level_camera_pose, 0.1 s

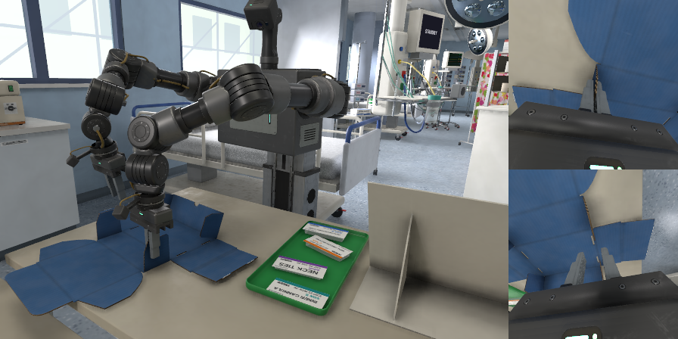R -388 335 928, 13 98 16, -76 0 65, 30. L -236 414 736, 0 100 0, -76 0 66, 2. Base. Camera 459, 1 27 96, 100 -2 0
R403584482513598516424500565030 L441604434500600500424500566002 B500500500

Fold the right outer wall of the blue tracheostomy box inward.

L442602435494599492424500566000
